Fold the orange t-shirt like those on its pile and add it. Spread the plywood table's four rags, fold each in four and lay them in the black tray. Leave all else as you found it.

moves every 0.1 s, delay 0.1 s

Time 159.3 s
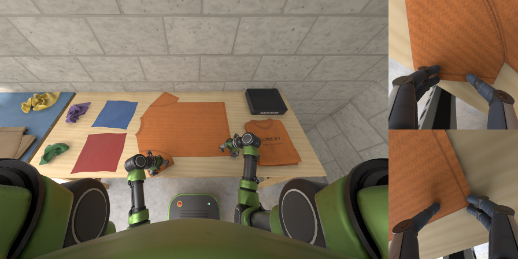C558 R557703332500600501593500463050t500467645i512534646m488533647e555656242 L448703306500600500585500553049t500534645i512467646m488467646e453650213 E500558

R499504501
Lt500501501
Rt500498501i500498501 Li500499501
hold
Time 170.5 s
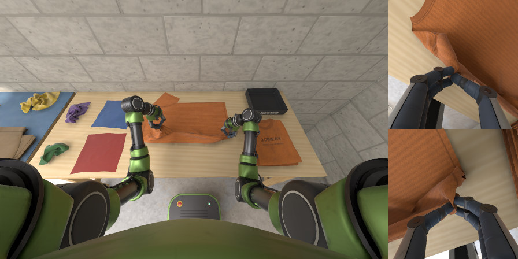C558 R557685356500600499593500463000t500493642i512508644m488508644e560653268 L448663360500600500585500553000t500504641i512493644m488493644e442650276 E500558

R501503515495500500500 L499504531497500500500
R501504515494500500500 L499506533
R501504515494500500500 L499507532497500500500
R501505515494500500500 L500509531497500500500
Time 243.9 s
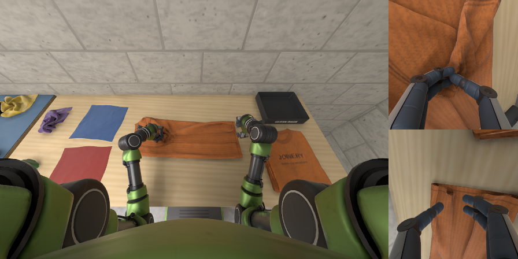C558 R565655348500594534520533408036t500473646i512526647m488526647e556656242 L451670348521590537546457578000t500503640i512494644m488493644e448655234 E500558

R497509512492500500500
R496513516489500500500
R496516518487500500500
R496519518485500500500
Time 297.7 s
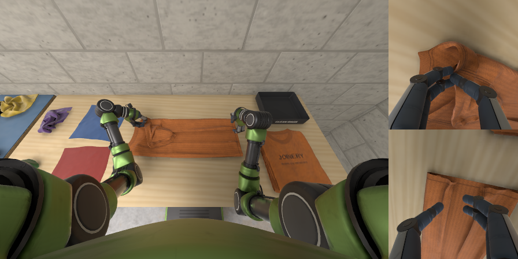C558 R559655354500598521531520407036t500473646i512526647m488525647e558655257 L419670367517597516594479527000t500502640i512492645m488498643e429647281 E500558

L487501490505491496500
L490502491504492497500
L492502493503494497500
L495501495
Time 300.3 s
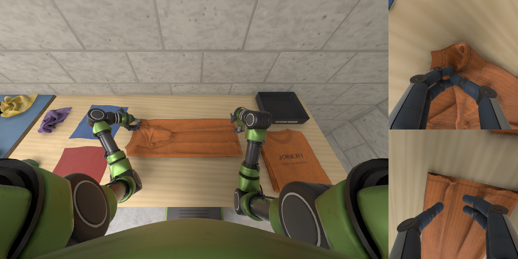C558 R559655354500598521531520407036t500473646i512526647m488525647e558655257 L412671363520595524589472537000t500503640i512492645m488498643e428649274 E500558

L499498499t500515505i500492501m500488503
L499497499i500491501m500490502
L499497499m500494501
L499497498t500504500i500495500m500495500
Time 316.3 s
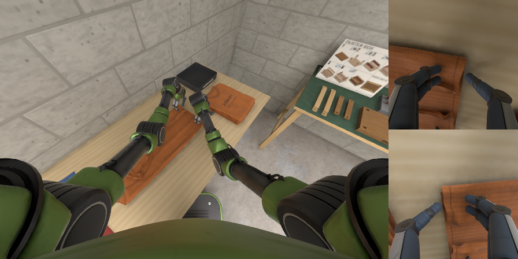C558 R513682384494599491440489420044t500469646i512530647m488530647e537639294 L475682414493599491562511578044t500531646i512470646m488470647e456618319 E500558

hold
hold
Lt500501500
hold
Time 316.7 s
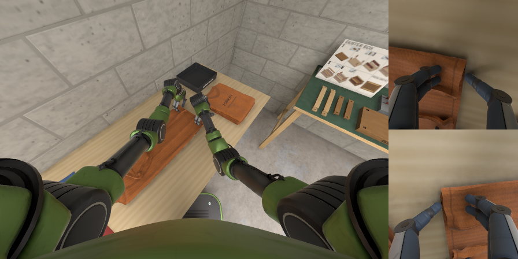C558 R513684384492599490440488421044t500469646i512530647m488530647e537639295 L475684414492599490562513578044t500531646i512470646m488470647e457616321 E500558

hold
R500503498t500503499i500497499m500497499 L499502497t500498500i500501500m500502500
R499503497t500509498i500493498m500493498 L498502497t500493499i500505499m500506499
Rt500517496i500486497m500487497 L498502496t500485496i500511497m500512497
R498502496t500524492i500481495m500481495 L498502496t500477492i500518495m500518495
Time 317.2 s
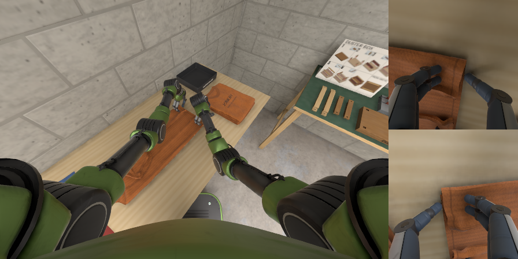C558 R513685384492599490440488421039t500471645i512527646m488528646e537639295 L475684414492599490562513578041t500529645i512471646m488471647e457616321 E500558

Rt500521492i500482495m500482495 L498501496t500477491i500519495m500519494
R498499497i500486496m500486496 L498499496t500483494i500516496m500515496
R499500497t500505500i500493499m500493499 Lt500493499i500509499m500509499
R499500497t500500502i500497500m500497500 L499499497t500499502i500504501m500504501
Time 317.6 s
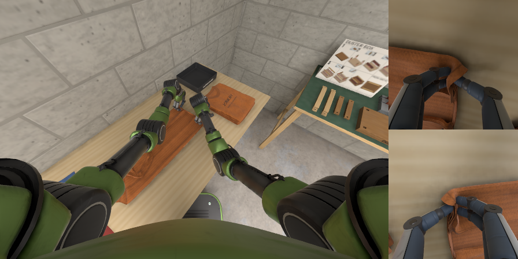C558 R513685383492599490440487421004t500492638i512512643m488513643e537639294 L475685413492599490562513578000t500506637i512489642m488489642e456617320 E500558

R499500497t500499503i500498501m500498501 L499500497t500501503i500502501m500502501
R499501497t500501501i500497500m500496500 L498500497t500502503i500501501m500501501
R498501497i500496500 L498500496t500502503i500500501m500500501
R498501497t500505499i500494498m500494498 Li500501501
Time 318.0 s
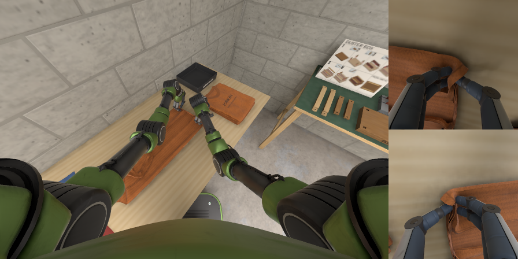C558 R512685383492599490440487421005t500490641i512511644m488513644e537639294 L474685413492599490562513578001t500508641i512490644m488490644e456618319 E500558

R498502497t500509497i500491497m500491497 L498501496t500499500m500501500
R498502497t500511496i500489496m500489496 Lt500497500i500502500m500502500
R499502496t500515493i500486494m500485494 L498501497t500493497i500506498m500506498
R499502496i500486494 L498501497t500491496i500507497m500508498
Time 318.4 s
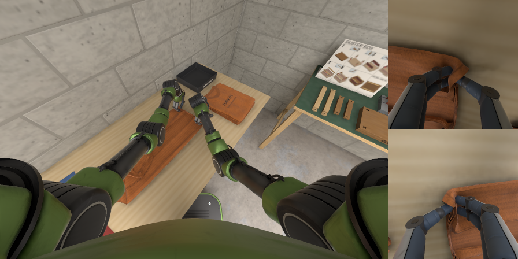C558 R512685382492599490440487421003t500491641i512510645m488512645e537639294 L474685412492599490562513578001t500509643i512490645m488491644e456619319 E500558

R499502496t500516493i500485494m500485494 L498501496t500484491i500513494m500513494
R498502497 Lt500483491i500514494m500514494
R498502497 L498501496t500483491
R498502497t500516492i500485493m500484493
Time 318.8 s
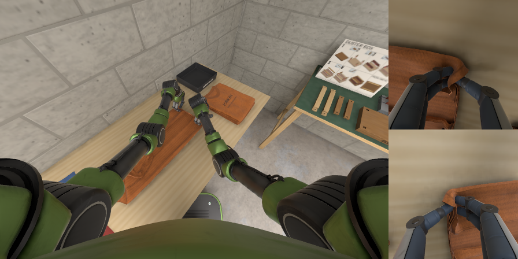C558 R511685382492599490440487421002t500492642i512510645m488512645e537639293 L473685412492599490562513578000t500507642i512492644m488492644e456620318 E500558

Lt500483491
Li500513494m500513494
hold
hold
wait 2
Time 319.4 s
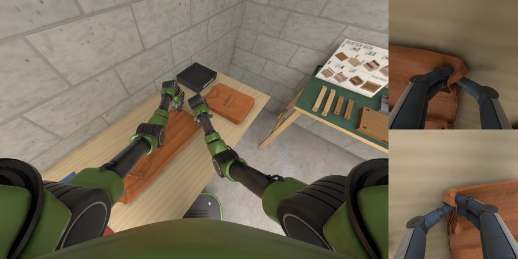C558 R511685381492599490440487421002t500492642i512510645m488512645e536639293 L473685411492599490562513578000t500507642i512493644m488493644e455620318 E500558

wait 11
R500502498
R499499497501500499500 L499498497501500499500
R498495496 L498494496502500498500
R497490495503500498500 L496489494503500498500
R496484494504500497500 L496483493504500497500
R495480493505500496500 L495479493504500497500
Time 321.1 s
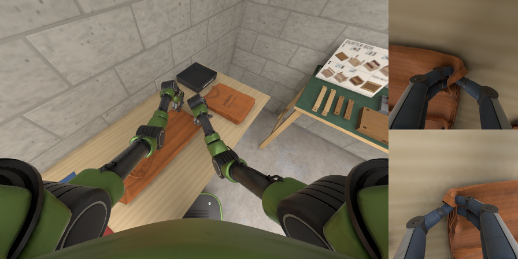C558 R510684380493599491440488421002t500492642i512510645m488512645e536640292 L472684410493599491562511578000t500506642i512493644m488493644e455623315 E500558

R495479492505500496500 L495478492505500496500i500513494m500514494
R495479492505500496500 L495478492505500496500
R496479493504500497500 L495479493505500496500
R496482494504499497500 L496482494t500483491
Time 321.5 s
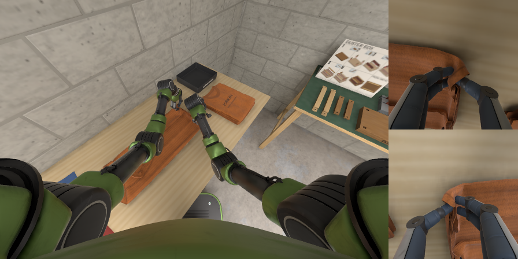C558 R509678379497600496439495421002t500492642i512510645m488512645e535641290 L471678409497600496562505578000t500506642i512493644m488493644e453628311 E500558

R497485495 L497485495503500498500
R498491496502500498500 L498491496
Li500514494
hold
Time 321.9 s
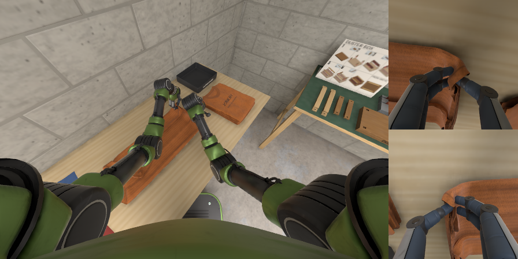C558 R508673377500600500440500420002t500492642i512510645m488511645e534642288 L470673407500600500562500578000t500506642i512493644m488493644e451631308 E500558

hold
hold
Rm500484493
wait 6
R498494496501500500500 L498494497501500499500
R496488493503500499500 L496488494502500498500
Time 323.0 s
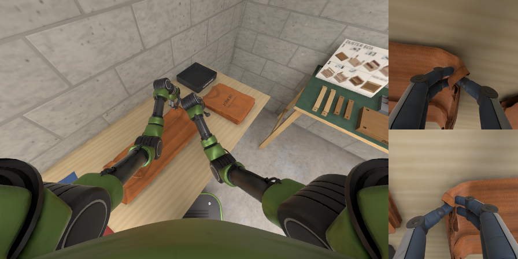C558 R508673377500600500439500420002t500492642i512510645m488511645e534642288 L470672407500600500562500578000t500506642i512493644m488493644e451631308 E500558

R492480489505500497500 L492480489504500496500
R490473485507500496500 L489473485506500495500
R488469483508500495500 L486469482507500494500
R486468481508500495500 L486467481507500494500
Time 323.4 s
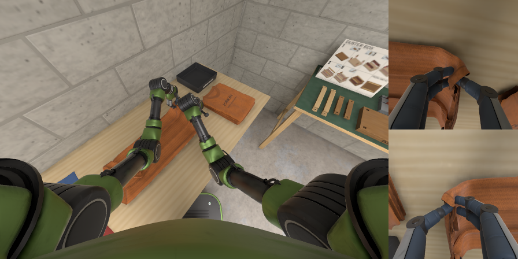C558 R505667374503600506440506420002t500492642i512510645m488511645e533642286 L467667404504600505562494578000t500506642i512493644m488493644e450634305 E500558

R486468481508500495500 L486468481507500494500
R485468481508500495500 L485468481507500494500
R485468480508501495500 L485468480507500494500
R485468480508501495500 L484468480507500494500
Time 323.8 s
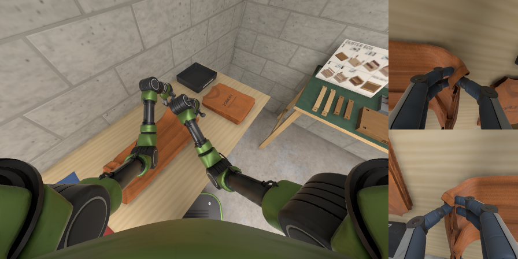C558 R501657369508599515440517422002t500492642i512510645m488511645e530643283 L463657399511599513561483577000t500506642i512493644m488493644e446638299 E500558

R485469479508501495500 L485469479507500494500
R485469480509500495500 L484469479507500494500
R484470479508500495500 L484470479507500494500
R484470479508500495500 L484470479507500494500
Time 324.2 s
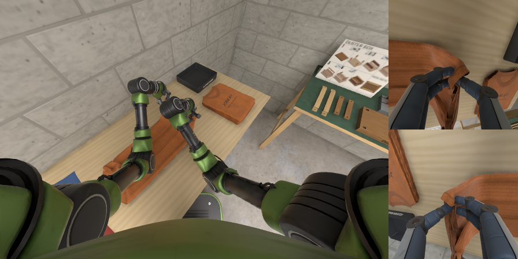C558 R495646362515596525441528424002t500492642i512510645m488511645e525643280 L457646393518596521559472576000t500506642i512493644m488493644e442642293 E500558

R483471478508501495500 L484470479507500494500
R484472478508501496500 L484471479507500494500
R486476481507501496500 L486475481506500495500
R490480485506500497500 L489481484505500496500
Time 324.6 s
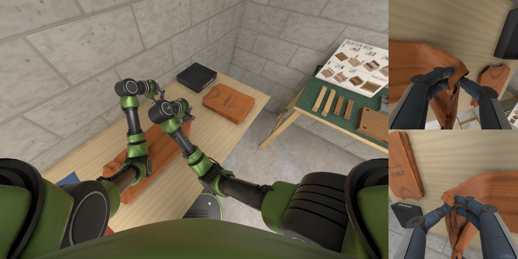C558 R491638357519593532442537427002t500492642i512510645m488511645e522642278 L453638387523593528557463573000t500506642i512493644m488493644e440644291 E500558

R494487490i500485493 L494488490
L498493495
hold
hold
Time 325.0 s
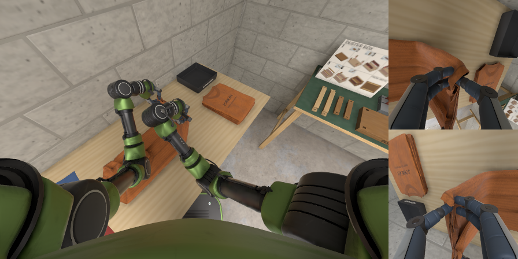C558 R489634354521591535443541429002t500492642i512510645m488511645e519642276 L450634385526591531556459572000t500506642i512493644m488493644e438645289 E500558

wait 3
R502499499
hold
hold
B497502500
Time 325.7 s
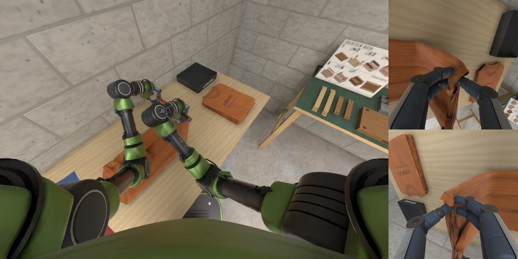C558 R489634354521591535443541429002t500492642i512510645m488511645e519642276 L450634385526591531556459572000t500506642i512493644m488493644e438645288 E500558

B490508500
B479517499
B469526499
L496497494 B460532499
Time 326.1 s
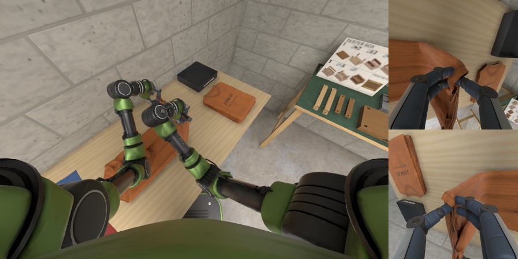C558 R488634353521591535443540428002t500492642i512510645m488511645e518642274 L450634383526592531556460572000t500506642i512493644m488493644e436645286 E500558

B455537499
B452539498
B453538498
B457535499
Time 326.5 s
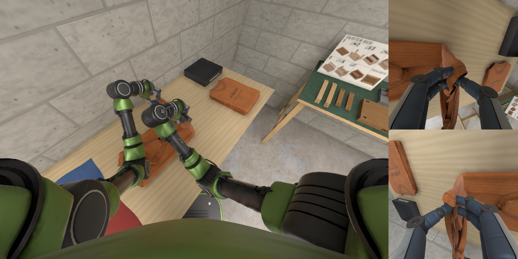C558 R489634354521591536443541429002t500492642i512510645m488511645e519642276 L450634384526591531556459572000t500506642i512493644m488493644e438645289 E500558

B463530499
B472523499
B482514499
B493506500
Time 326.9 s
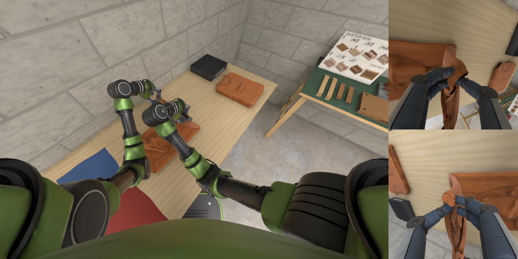C558 R489634355521591536443541429002t500492642i512510645m488511645e521642278 L451634385526591531556459572000t500506642i512493644m488493644e439645290 E500558

hold
hold
hold
hold
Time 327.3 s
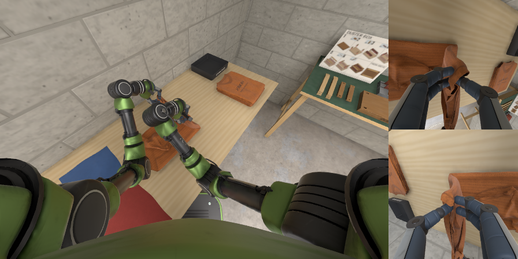C558 R489634354521591535443540428002t500492642i512510645m488511645e519642276 L450634384526592531556460572000t500506642i512493644m488493644e438645288 E500558

hold
hold
hold
hold
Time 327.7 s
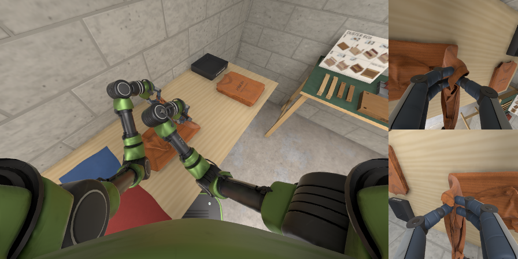C558 R489634354521591535443541429002t500492642i512510645m488511645e519642277 L450634384526591531556459572000t500506642i512493644m488493644e438645289 E500558

L502499500
hold
hold
hold
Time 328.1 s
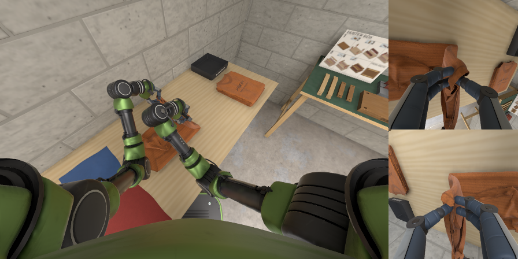C558 R489634354521591535443541429002t500492642i512510645m488511645e519642276 L450634384526591531556460572000t500506642i512493644m488493644e438645288 E500558

hold
R502499500 L502499500
R503499501 B499501500
R503499502 L503499501 B498502500
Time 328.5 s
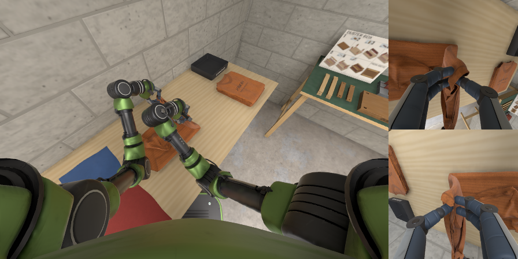C558 R489634354521591535443541429002t500492642i512510645m488511645e519642276 L450634385526591531556460572000t500506642i512493644m488493644e438645288 E500558

R504499502 L503499502 B496503500
R504499503 L504499503 B496503500
R506499504 L506499505 B495504500
R507500506 L507499506 B494505500
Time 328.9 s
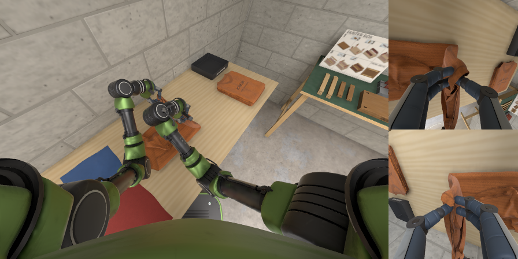C558 R490634356521591535443541429002t500492642i512510645m488511645e520642277 L451634386526591531556459572000t500506642i512493644m488493644e438644289 E500558

R508500508 L508499508 B493505500
R508499508 L509499508 B493506500
R509499509 L510499509 B492506500
R511499510 L511499510 B491507500
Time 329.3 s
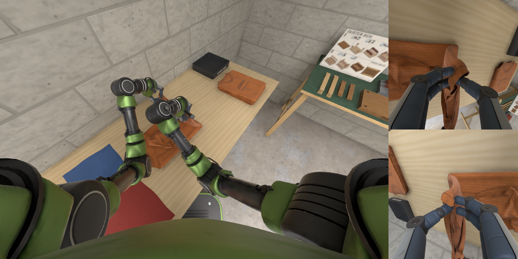C558 R492634358521591535443541429002t500492642i512510645m488511645e521642278 L453634388526591531556460572000t500506642i512493644m488493644e439643291 E500558

R511499511 L511499511 B491508500
R512499511 L512498512 B490509500
R512499513 L512499513 B490508500
R513499514 L513499513 B489509500
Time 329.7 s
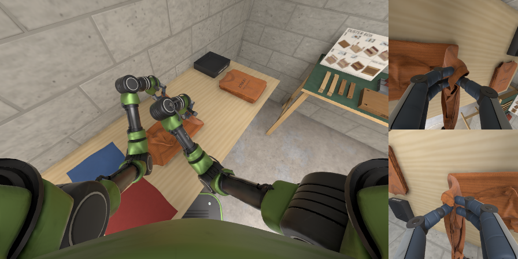C558 R495634362521591535443541429002t500492642i512510645m488511645e522642280 L457634392526592531556460572000t500506642i512493644m488493644e441642294 E500558

R514499514 L514499514 B489509500
R515499515 L514499515 B488510500
R514499515 L514499515 B487510500
R515499516 L515499516 B487511499
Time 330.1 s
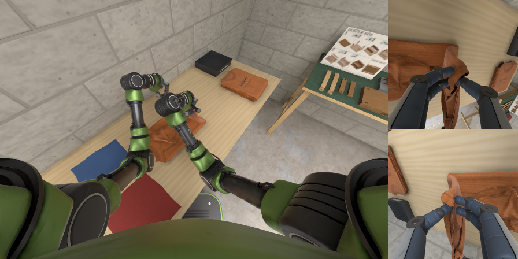C558 R499634367521591535443541428002t500492642i512510645m488511645e523641282 L461634397526592531556460572000t500506642i512493644m488493644e442640297 E500558

R515499516 L515498516 B487510499
R516499517 L516498517 B487511500
R516500517 L516499517 B487511501
R516499516 L516499517 B487511500
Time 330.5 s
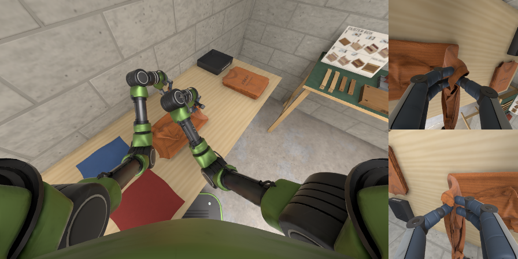C558 R503634372521591535443541429002t500492642i512510645m488511645e525641285 L465634402526591531556460572000t500506642i512493644m488493644e444638300 E500558

R516499517 L515499517 B486511500
R516499517 L516499517 B486511500
R516499517 L516498516 B487511500
R515499517 L516499516 B487510500
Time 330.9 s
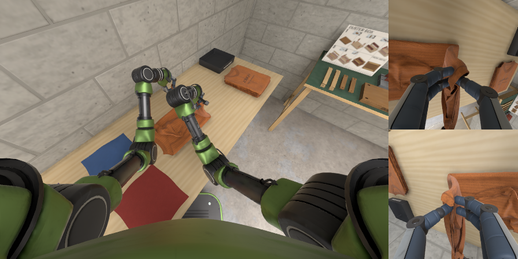C558 R508634378521591535443541428002t500492642i512510645m488511645e527640287 L470634408526592531556460572000t500506642i512493644m488493644e446635304 E500558

R516499517 L516499517 B487510500
R515499516 L515499516 B487510500
R515499515 L515498515 B488510499
R514499515 L514499515 B488510499
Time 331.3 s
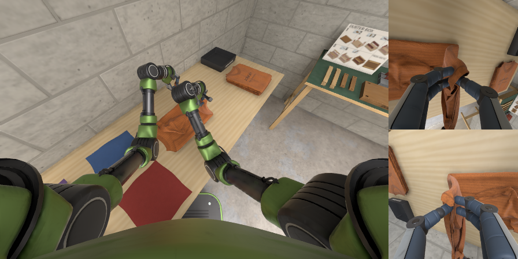C558 R513634383521591535443541429002t500492642i512510645m488511645e528639290 L474634413526592531556460572000t500506642i512493644m488493644e448632308 E500558

R514500514 L514499515 B489510500
R514499514 L513499514 B489509500
R512499513 L512499513 B490508500
R513499513 L512499512 B490508500
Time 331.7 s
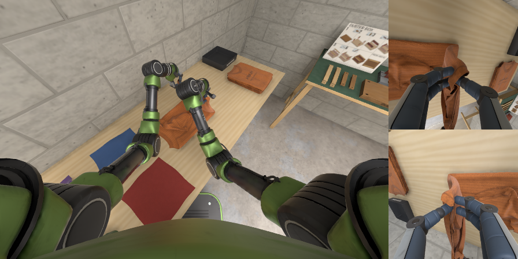C558 R517634388521591535443541429002t500492642i512510645m488511645e530638292 L479634418526592531556460572000t500506642i512493644m488493644e450629311 E500558

R512499512 L512498511 B491508500
R510499511 L510499511 B491507500
R509499510 L509499510 B492506500
R509499508 L508499509 B493506500
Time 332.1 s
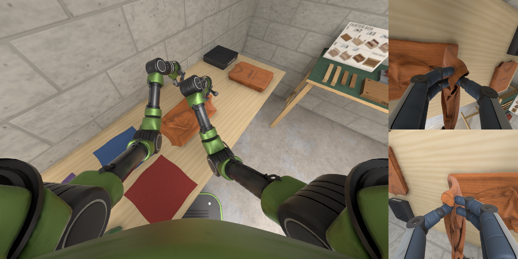C558 R520634392521591535443541429002t500492642i512510645m488511645e531637295 L482634422526591531556460572000t500506642i512493644m488493644e452626313 E500558

R508499507 L508499507 B494505500
R507499507 L507499507 B495504500
R506499506 L507499506 B496503500
R506499505 L506499504 B496503500
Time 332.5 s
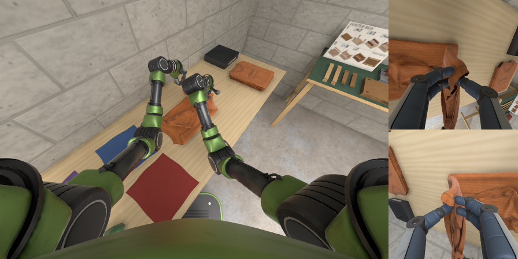C558 R523634395521591535443541429002t500492642i512510645m488511645e532636296 L484634425526591531556460572000t500506642i512493644m488493644e453623315 E500558

R505499503 L505499503 B497503500
R503499501
B499501500
L501499501
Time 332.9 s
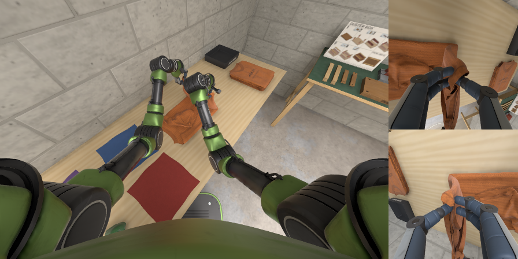C558 R524634396521591535443541429002t500492642i512510645m488511645e532636297 L486634426526591531556460572000t500506642i512493644m488493644e453622316 E500558

hold
R501499499
hold
hold
hold
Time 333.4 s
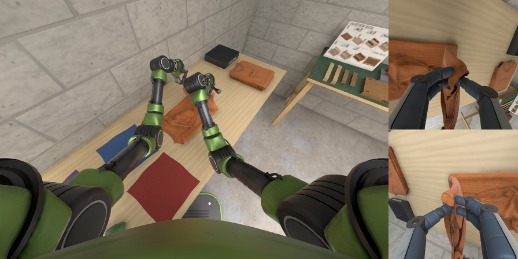C558 R524634396521591535443541429002t500492642i512510645m488511645e532636296 L486634426526591531556460572000t500506642i512493644m488493644e453622316 E500558

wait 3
R497501495501500500500 L497501495501500499500
R493503491502500499500 L493504491
R487508485503500498500 L487508486503500498500
R483510480504501498500 L483511482504500497500
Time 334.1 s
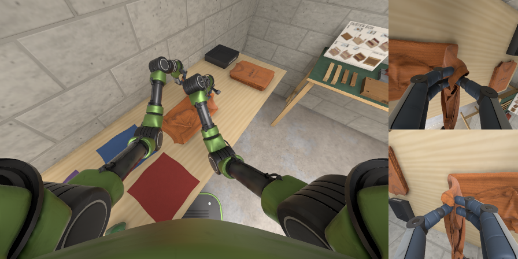C558 R522635394522590537443542429002t500492642i512510645m488511645e532637294 L484635425527591532556458572000t500506642i512493644m488493644e452625314 E500558

R480513478504501498500 L480513479505500496500
R479515477504501498500 L479515478504500496500
R480517477504501497500 L479516478504500496500
R480517477504501497500i500485493 L480517478504499496500
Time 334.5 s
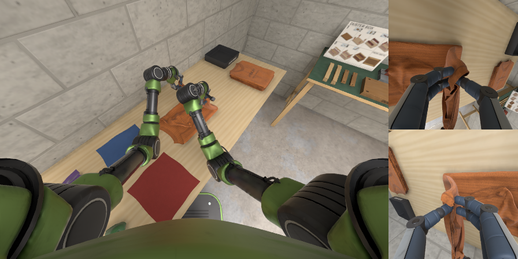C558 R517639389524589540444546431002t500492642i512510645m488511645e531640290 L478639420530588536554453570000t500506642i512493644m488493644e449631308 E500558

R481518477505501497500 L481518478505499496500
R481518477505501498500m500484493 L482519477505500496500
R482519477505500498500 L482520477505500497500
R482520477504500498500 L482520478505500497500
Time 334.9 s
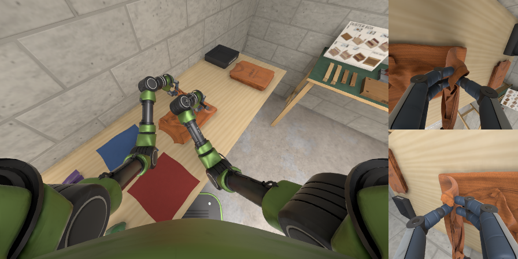C558 R510645382527586544445551434002t500491642i512510645m488511645e530643283 L472645413534585541551447568000t500506642i512493644m488493644e446638299 E500558

R483521478504500497500 L483521479505500497500
R484522478504501497500 L483522479504500496500
R484523479505501497500 L484523479504500496500
R484523479505501497500 L484523479504500496500
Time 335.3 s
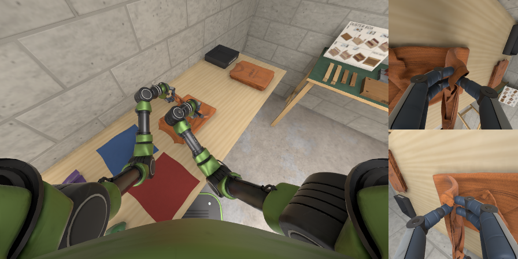C558 R504652375530582548446556438002t500491642i512510645m488511645e530647275 L466653406537581545549441565000t500506642i512493644m488493644e443645288 E500558

R485523479505500497500 L485523479505500496500
R485523479505500498500 L485523480505500496500
R485524480505500498500 L485523480505500496500
R485524480505501498500 L485523481504500497500
